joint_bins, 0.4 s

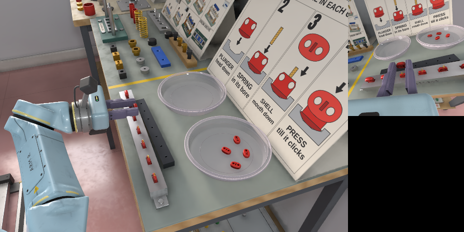R joints 40 105 74 139 29 -125 137, 548 107 62, 99 1 -12, 1 -100 -3, 21. Torso joints 497. Base. Camera 499 -358 445, 22 72 -66, 95 -31 -2

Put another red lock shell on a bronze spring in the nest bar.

125 132 112 124 100 121 131 61 128 128 128 128
